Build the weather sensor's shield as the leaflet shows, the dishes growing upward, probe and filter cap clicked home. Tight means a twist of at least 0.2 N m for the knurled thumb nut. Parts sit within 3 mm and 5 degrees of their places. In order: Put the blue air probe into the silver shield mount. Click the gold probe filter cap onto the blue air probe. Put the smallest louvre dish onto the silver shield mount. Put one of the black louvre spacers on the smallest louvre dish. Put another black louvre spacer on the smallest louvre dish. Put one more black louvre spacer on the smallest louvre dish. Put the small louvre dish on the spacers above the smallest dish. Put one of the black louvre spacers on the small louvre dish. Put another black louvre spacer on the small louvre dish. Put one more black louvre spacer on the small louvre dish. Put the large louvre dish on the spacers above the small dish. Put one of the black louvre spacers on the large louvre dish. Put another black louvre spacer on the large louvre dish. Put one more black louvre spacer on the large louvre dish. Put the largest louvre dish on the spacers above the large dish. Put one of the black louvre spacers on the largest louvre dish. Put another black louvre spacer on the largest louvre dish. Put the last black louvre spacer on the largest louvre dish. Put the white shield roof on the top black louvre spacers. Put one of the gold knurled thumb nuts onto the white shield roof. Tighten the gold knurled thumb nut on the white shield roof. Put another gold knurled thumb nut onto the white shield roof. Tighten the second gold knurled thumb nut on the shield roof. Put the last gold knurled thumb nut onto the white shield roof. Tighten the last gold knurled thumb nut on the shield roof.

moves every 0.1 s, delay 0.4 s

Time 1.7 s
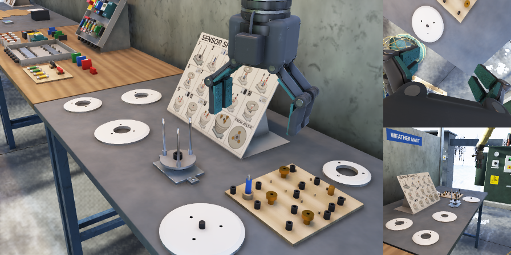C526 R523558379500600500582499442112e428438419

hold
R500498500
R500493500e500493500
R499486500e500486500
R499480500e500480500
R499475500e498478500
R500474501e497478500
R500477501e499479500
R499480500e500479500
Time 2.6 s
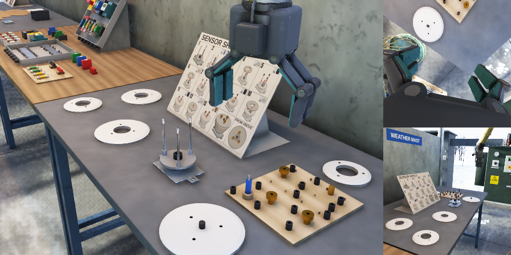C526 R523552379500600500582500442112e427433419

R499480500e501479500
R500478500e500479500
R500478500e500479500
R499479500e500479500
R499479500e500479500
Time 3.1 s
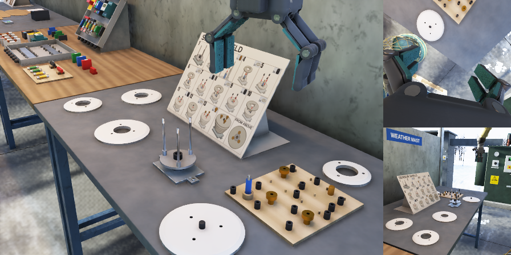C526 R523540380500600500582500442112e427422419

R500479500e500479500
R500480500e501480500
R499480500e501480500
R499483500e502480500
R500488500e503483500
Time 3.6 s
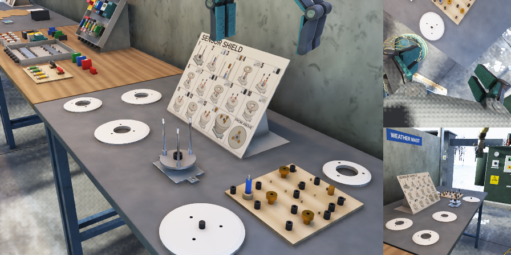C526 R523528380500600500582500442112e427410419

Re503492500
hold
hold
hold
hold
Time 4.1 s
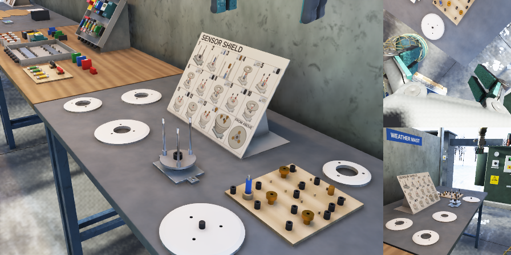C526 R523521379500600500582499442112e428401419

B500500501
B500500511
B500500527
R499499503 B500500538
B500500535
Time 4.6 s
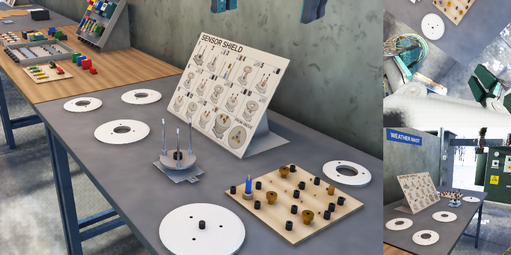C526 R523521380500600500582500442112e428401419

B500500521
hold
R500500495
R500500498
hold
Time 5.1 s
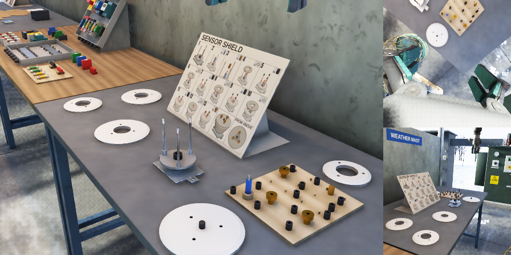C526 R522521400500600499587499451112e423402429

R499499502
hold
hold
R500505502500500500460
R501511506500500500460
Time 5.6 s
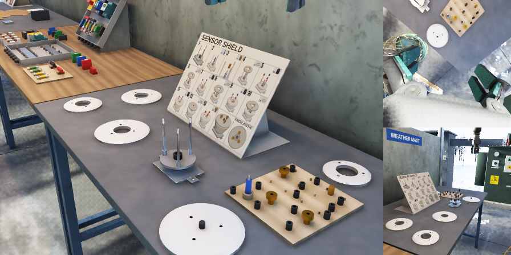C526 R522521399500600500587500451112e423401428

R502522512500500500460
R504532516500500500460e517511510
R506542520500500500460e523516514
R507548524500500500467e527518514
R506551526e530519514
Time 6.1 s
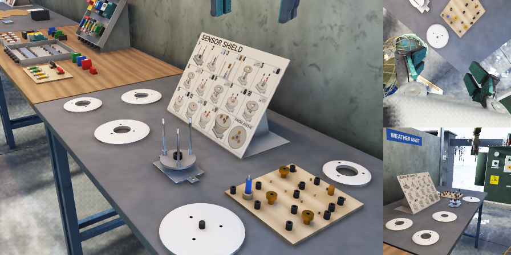C526 R522526401500600500587500451070e426403429

R506552526e531521514
R506553525e531524513
R507553526e531526513
R507553526e531527512
R507552526e530529512
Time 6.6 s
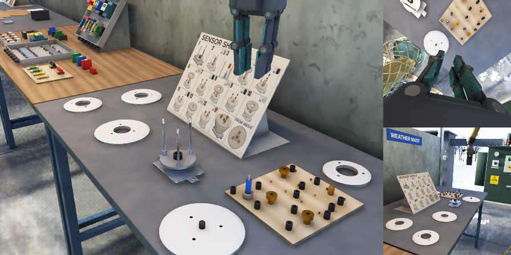C526 R526552414499600499587500451024e441413438

R506553526e529531513
R507552526e529533513
R506551524e528534511
R505550522e526534509
R504544517e523531507
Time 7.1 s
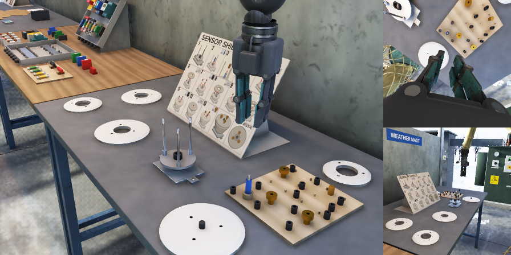C526 R529581428499600499587500451024e457430446

R503537511e520526504
R501528506e516519501
R500519503e512513499
R500510501e508506497
R500505501e504502498
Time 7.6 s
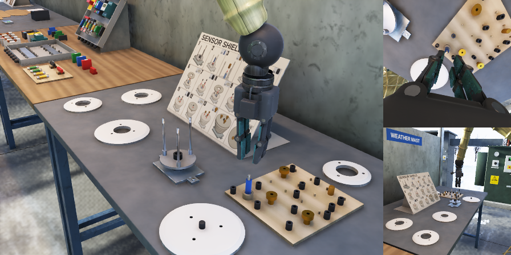C526 R532607438499600499587500451024e469447452

Re501500499
hold
R499499500
hold
hold
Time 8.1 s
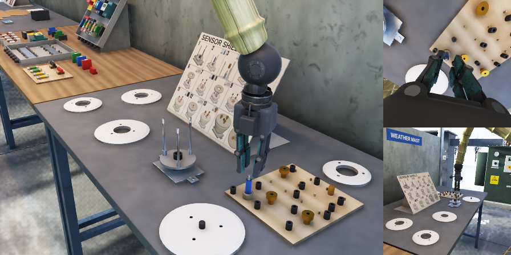C526 R532613439500600500587500451024e473451452

hold
R499503500
R499508500
R499514500
R499518500e510512499
R499518500e510512499
R499515500e509511499
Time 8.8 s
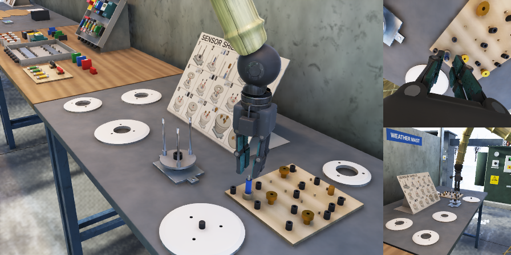C526 R532615439500600500587500451024e474452452

R500509500e507508498
R499504500e504503498
R499501500e502501499
Re500500500
hold
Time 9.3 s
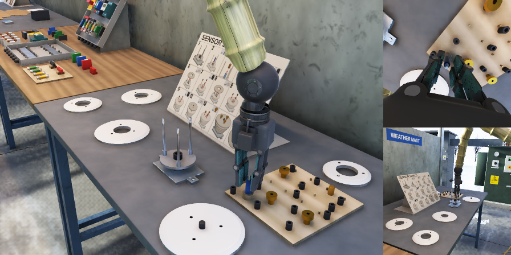C526 R532623439500600500587500451024e478458451

R499500500501500500476
hold
R500500500500500500500
hold
hold
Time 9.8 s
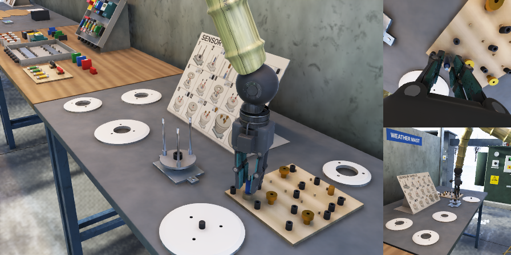C526 R532624439500600500587500451024e479458450

R499499500
hold
hold
hold
hold
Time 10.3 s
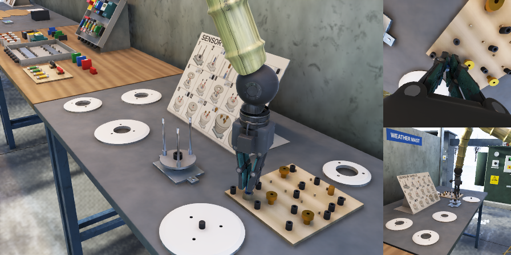C526 R532624439500600500587500451008e479458451

hold
hold
R499499500
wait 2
R499494500
R499488500
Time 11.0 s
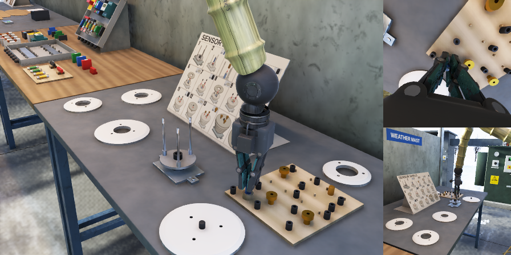C526 R532623439500600500587500451007e479458450

R497479502e485487506
R493472505
R484468513
R475466520
R468466526e453476518
R463468530e448478520
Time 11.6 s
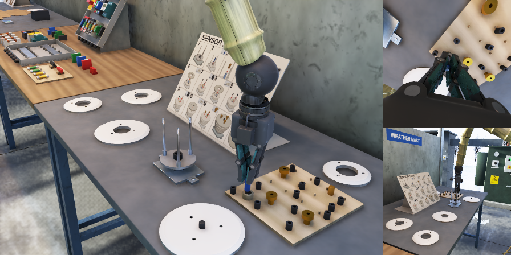C526 R531615440500600501587500451007e474452452

R461469532e446480519
R461470531e445481516
R461471531e443483514
R462471531e444485511
R464476529e453486505
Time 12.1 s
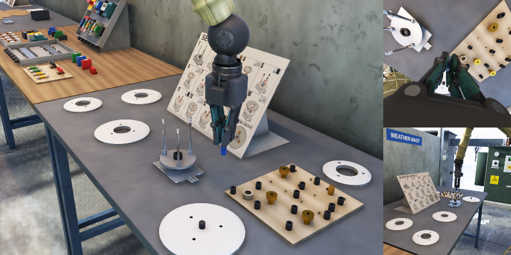C526 R513598454500600500587500451007e448439460

R469483525e471484495
R478493518e492486490
R487501511e505490490
R494508506e511497495
R497510503
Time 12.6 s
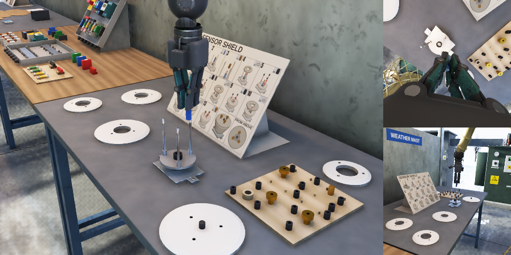C526 R493584470501600500587499451007e422430463

R499508501
R499504500
R500501500
R500500500
hold
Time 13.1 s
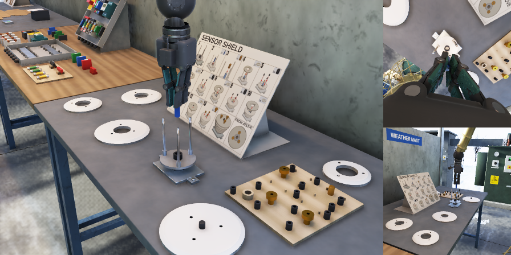C526 R490587473500600500587500451007e425428462

hold
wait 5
R499505500
R499512500
R500522500
R500530500
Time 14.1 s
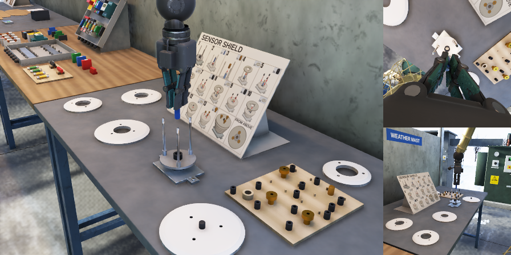C526 R490588473500600500587500451007e426429462

R500536500e523522508
R500536500500500499500e522523508
R499531500
R499524500
R500518499
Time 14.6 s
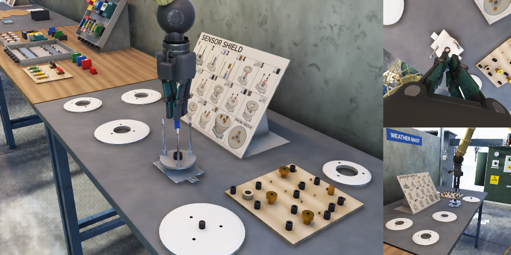C526 R489599473500600500587500451007e435436465

R500513500
R499511501
R499510500
R499509500
R500509500
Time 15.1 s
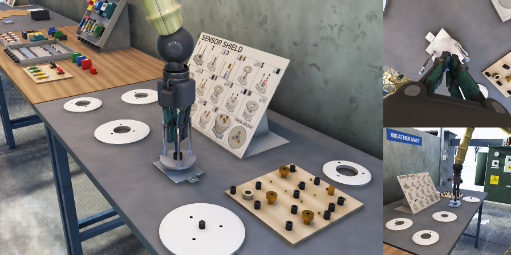C526 R490613473500600500587500451007e444444466

R500510500
hold
R500507500
hold
hold
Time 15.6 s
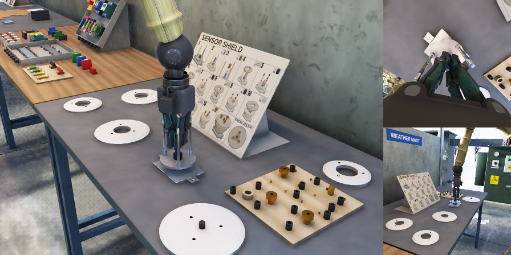C526 R489616473501600500587499451007e447446466

R499503500
R499500500
hold
R500499500500500500513
hold
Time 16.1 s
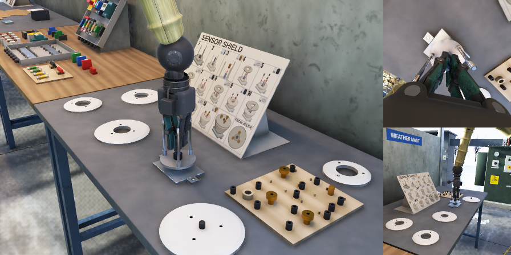C526 R489617473501600500587499451007e447447466

hold
hold
R499499499
R499494500
R500487500e488493501
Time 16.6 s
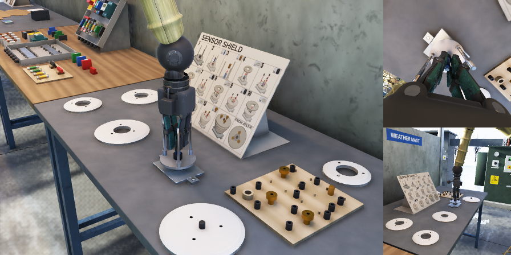C526 R489617473501600500587499451021e447446466

R500474500e479484500
R499464500e472477497
R500460500e470476495
R504463498500501501504e473480495
R514473496500504501500e487489496
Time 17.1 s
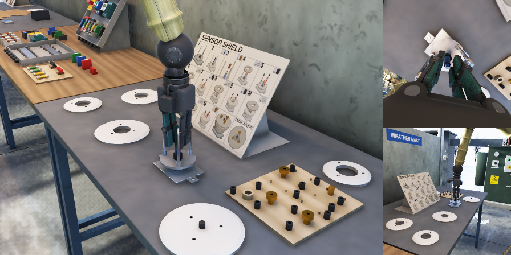C526 R490613473501600500587499451020e442442466

R525486492499507500500
R538500487499511500500
R548508484500514500500
R554513482500516500500e537523501
R556515481500517500500e537528502
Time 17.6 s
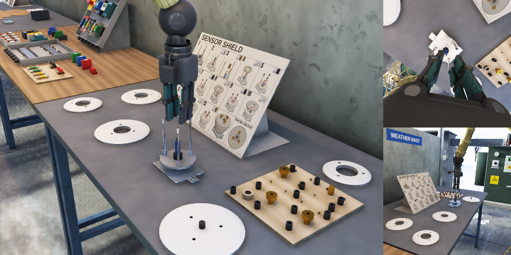C526 R493595472500600500585500448024e433434463

R555516482500517499500e537529500
R556515482500516499500e537530499
R556515481500516499500e536531498
R556516480500517499500e537533495
R556516481500517499500e535534494
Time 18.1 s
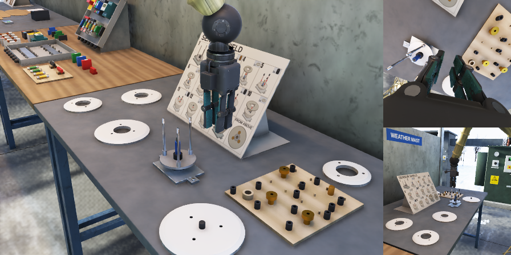C526 R521600463500600500568500426024e452447464

R556515481500517499500e535535492
R556515482501517499500e535537490
R555516482501516499500e534538488
R551518483500515499500e532538487
R544520485500513499500e528538488
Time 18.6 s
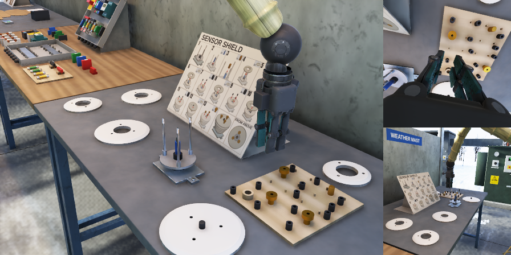C526 R551608453500600499542499409024e471465461

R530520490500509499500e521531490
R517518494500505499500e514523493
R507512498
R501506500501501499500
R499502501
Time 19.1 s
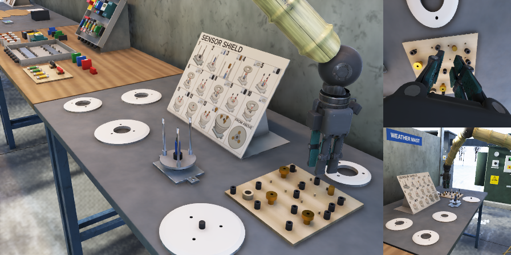C526 R578618444499600499516499401024e487485455

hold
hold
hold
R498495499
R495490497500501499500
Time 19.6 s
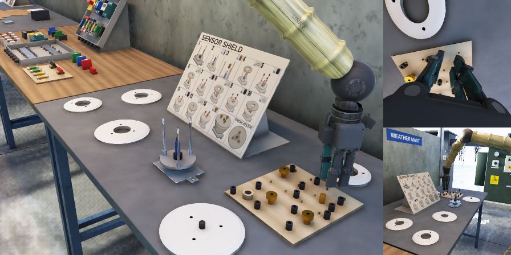C526 R582623443500600500512500401024e490489454

R486487489500503499500
R478488481500504500500
R474493477499505500500e494481500
R474501477499506500500e495488501
R481508483500504501500e499496499
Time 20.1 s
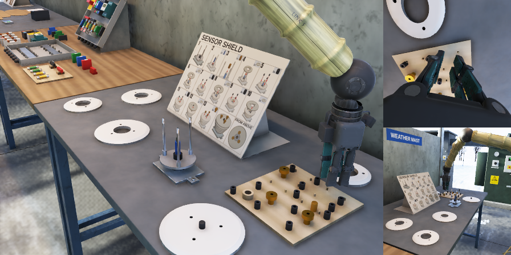C526 R580621442501600500511500401024e488484454

R489511490500502501500
R495510495
R498506498500501500500
R499502500
hold
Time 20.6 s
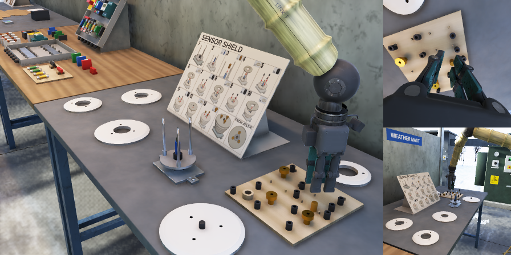C526 R569621431501600500503500400024e487478453

hold
R499495500500499500500
R499490500500498500500
R498487499500494500500
R497488498499489500500
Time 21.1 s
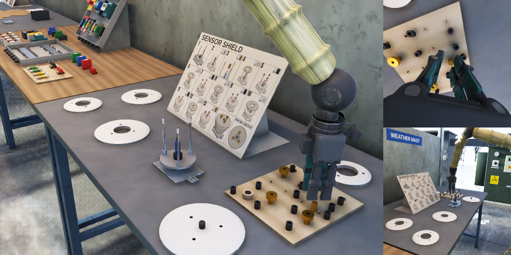C526 R568623430500600500502500400024e487479453

R497492497499483500500
R497495497500479500500e503488491
R496497496500476500500e504487489
R496497497500475500500e505488488
R496501497500478500500e506493489
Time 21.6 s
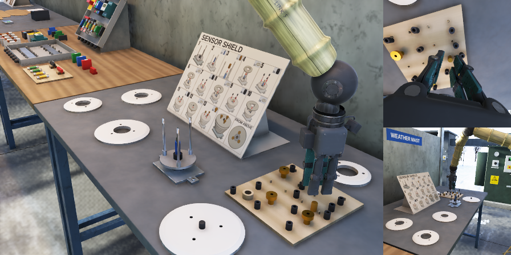C526 R567618430500600499514499401024e487473451

R496506497500483500500
R498511499500489500500
R499512500500494500500
R499510500
R499505500
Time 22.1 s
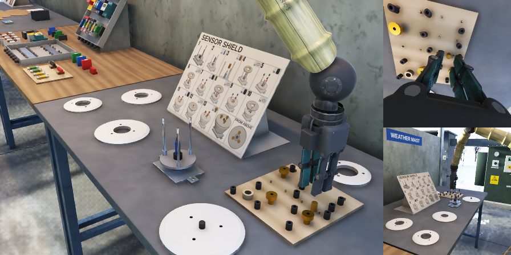C526 R566618428501600500554499416024e490469445

R499502499
hold
hold
hold
R501503500
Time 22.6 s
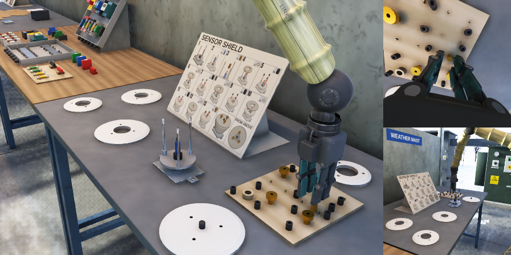C526 R566623428501600500560499420024e492471444

R504507500
R504511500
R503512500
R501510500
R499506500
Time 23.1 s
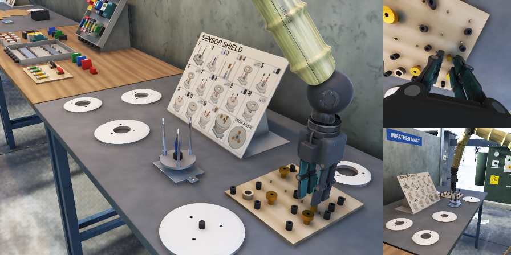C526 R566624427501600500560499420024e493473444

hold
hold
R500499500500500500475
hold
hold
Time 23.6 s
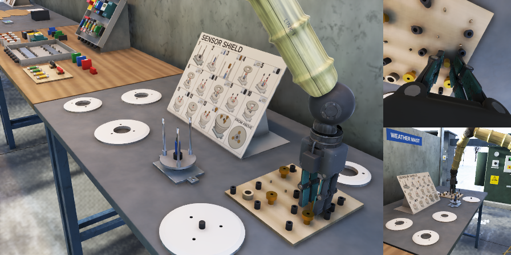C526 R567629427500600500560499420024e495476443

hold
hold
hold
R499494500e497497503
R499488500e495494504
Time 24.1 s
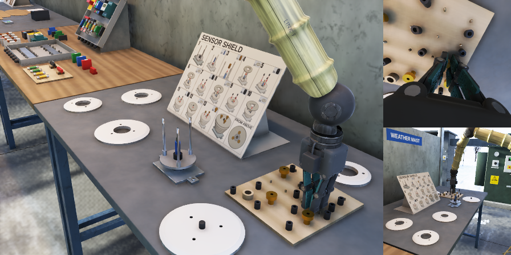C526 R567629427500600500560500420008e495476443

R495480503
R490475506500501500500
R480472512500504500500
R469472519500507500500
R460473525499508500500e463474525
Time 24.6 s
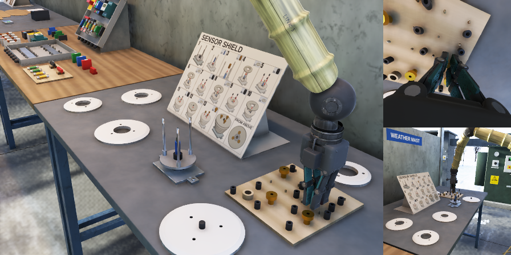C526 R567625428500600500560500420008e493473444

R455475528499509501500e458477528
R454478529500509501500e456478527
R454478529500509501500
R453478529500510501500
R453478530500510501500e451481521
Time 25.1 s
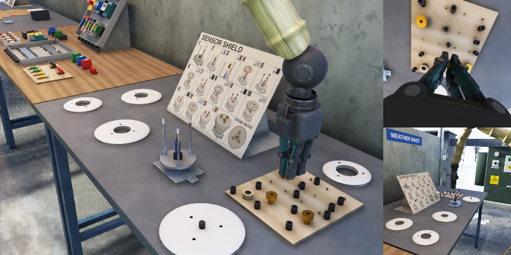C526 R550611438501600499550499413007e476458453

R453479530500509500500e448484521
R453479530500509500500e446485520
R453478529500510501500e445486518
R454479528500510501500e446487513
R456482528500509501500e459480500
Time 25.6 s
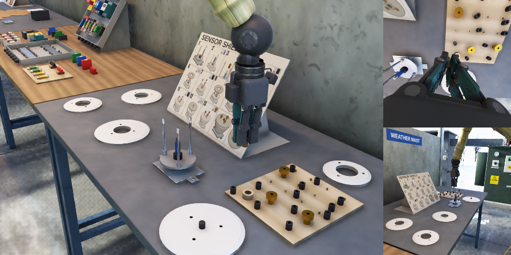C526 R525599454501600500534499406007e450447465

R459486526500508501500e475474489
R469494520500506501500e490479488
R479503514500504501500e500488491
R488509509500503501500
R494511504
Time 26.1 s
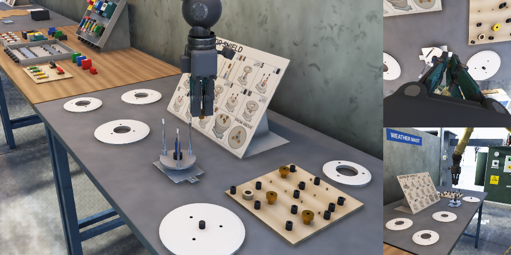C526 R500589469501600499517499401007e425437468

R498508501
R500504500501500500500
R500502500
hold
hold
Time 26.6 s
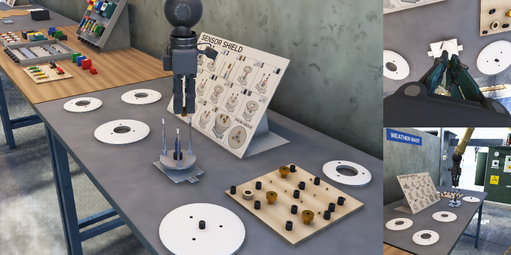C526 R494592473500600499512499401007e426435467

hold
hold
hold
hold
hold
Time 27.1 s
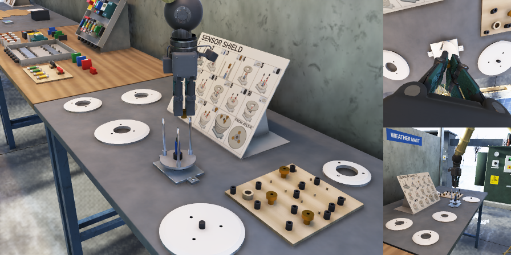C526 R494593473500600500512500401007e427435466

hold
R496503500
R492507500
R490514501
R491519502
R494522501
R497522500
R499518500e511512505
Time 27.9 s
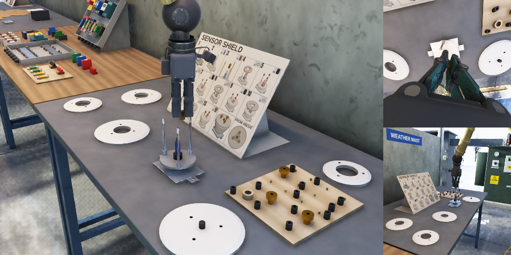C526 R492595473500600500512500401007e428436467

R499514500e508510504
R499511500e507507502
R500509500e507505501
R500508499e506505501
R500507500e506504501
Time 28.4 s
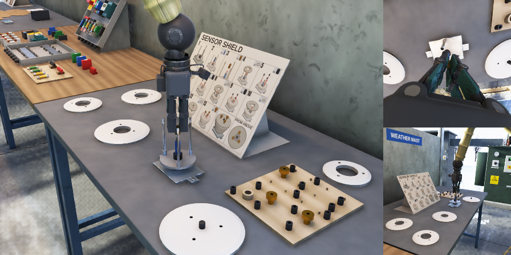C526 R490606473500600500512500401007e434442469

R500504500e504502500
R500504500e504503500
Re503502500
hold
hold
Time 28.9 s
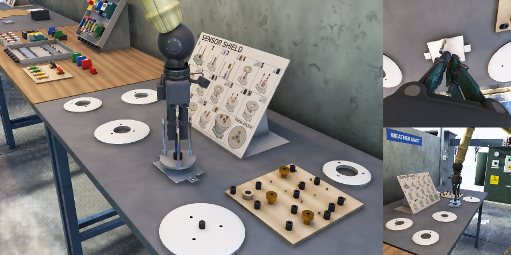C526 R489610473500600500512500401007e437444470

hold
R500502500
R500500500
hold
R500499500500500500512
hold
R500499500
